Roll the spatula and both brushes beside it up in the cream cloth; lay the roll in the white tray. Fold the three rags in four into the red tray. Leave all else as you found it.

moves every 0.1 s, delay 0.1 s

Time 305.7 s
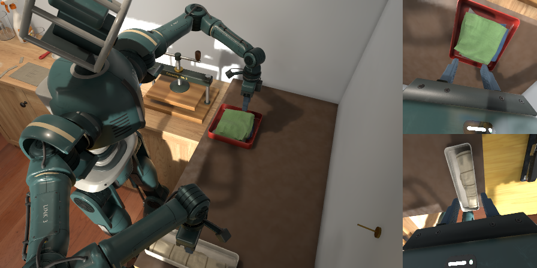C548 R496702330500600501466501406050e434642288 L546712469497600492531509595059e500646530

L487489453503501499507
L486491453503501499500
L486492454502501499506
L486494455502501499500e525491468
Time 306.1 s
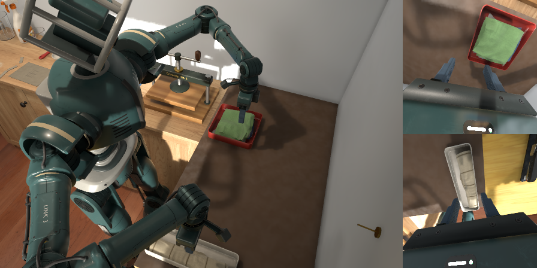C548 R496702330500600501466501406050e434642288 L540708448499600496533504594072e511644519

L486496456502500499504
L486496458501500499500
L486497460501500500504
L487497462501501500500
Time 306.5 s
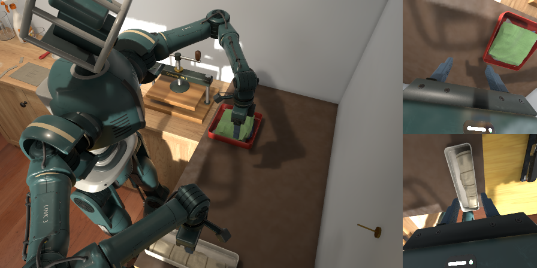C548 R496702330500600501466501406050e434642288 L534706430500600499533501594080e521641504

L488498466501501499500
L493499480501500499500
hold
L500500500
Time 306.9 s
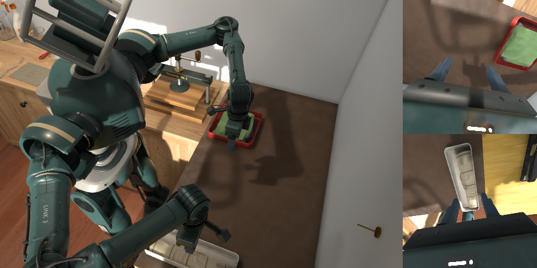C548 R496702330500600501466501406050e434642288 L530705421501600501533499594080e525641494

hold
hold
hold
hold
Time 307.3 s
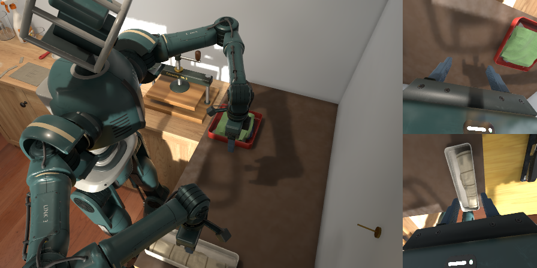C548 R496702330500600501466501406050e434642288 L530705421500600500533499594080e524641495

hold
hold
hold
hold
